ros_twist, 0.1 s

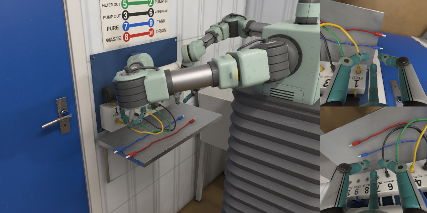R 514 -29 134, 25 -6 -97, 74 65 15, 24, tips 0 -20 147, 17 10 147, -17 10 146. L 519 287 133, 20 7 -98, -63 77 -7, 24, tips 0 20 146, 18 -10 147, -17 -10 147. Base. Camera -231 987 628, 60 -70 -39, -76 -65 -1

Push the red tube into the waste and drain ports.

right_twist: {linear: {x: -0.035, y: -0.107, z: 0.002}, angular: {x: 0.11, y: 0.41, z: -0.41}}
right_gripper: {position: 0.024}
right_thumb: {thumb_x: 0.000, thumb_y: 0.000, thumb_z: 0.000}
right_index: {index_x: 0.000, index_y: 0.000, index_z: 0.000}
right_middle: {middle_x: 0.000, middle_y: 0.000, middle_z: 0.000}
left_twist: {linear: {x: -0.039, y: 0.043, z: -0.007}, angular: {x: -0.17, y: 0.26, z: 0.61}}
left_gripper: {position: 0.024}
left_thumb: {thumb_x: 0.000, thumb_y: 0.000, thumb_z: 0.000}
left_index: {index_x: 0.000, index_y: 0.000, index_z: 0.000}
left_middle: {middle_x: 0.000, middle_y: 0.000, middle_z: 0.000}
cmd_vel: {linear: {x: 0.000, y: 0.000}, angular: {z: 0.00}}
